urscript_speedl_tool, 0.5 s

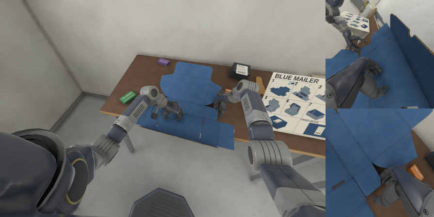R 331 633 474, -6 95 -31, -12 30 95, 46, tips 14 16 124, 21 77 126, 4 78 126, -13 78 122, -27 80 109. L 57 640 435, 2 100 9, -100 2 5, 43, tips 15 -19 123, 21 -75 125, 4 -77 125, -12 -78 122, -28 -80 109. Base. Camera 1437, 0 78 62, 100 0 0

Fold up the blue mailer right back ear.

speedl(in_tool([0.026, -0.052, -0.016, -0.09, 0.12, -0.10]), a=5) # right
rq_move(133) # right
set_thumb([0.000, 0.000, 0.000]) # right
set_index([0.001, -0.001, -0.002]) # right
set_middle([0.000, 0.000, 0.000]) # right
set_ring([0.000, 0.000, 0.000]) # right
set_little([0.000, 0.000, 0.000]) # right
speedl(in_tool([0.000, 0.000, 0.000, 0.00, 0.00, 0.00]), a=5) # left
rq_move(136) # left
set_thumb([0.000, 0.000, 0.000]) # left
set_index([0.000, 0.000, 0.000]) # left
set_middle([0.000, 0.000, 0.000]) # left
set_ring([0.000, 0.000, 0.000]) # left
set_little([0.000, 0.000, 0.000]) # left
set_base([0.000, 0.000, 0.000])
